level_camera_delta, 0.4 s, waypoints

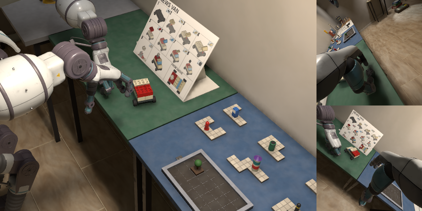R -152 858 966, 0 100 0, 75 0 66, 119, tips 21 -14 152, 30 130 154, 6 130 155. L -211 1082 1286, -1 100 1, -46 -1 89, 28, tips 24 -24 135, 25 -92 136, 8 -55 93. Camera 1103, 1 67 74, 100 -2 0

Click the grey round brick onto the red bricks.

R500500500t500500500i500500500 L499515500500500500483t500490499i501513499m500501499
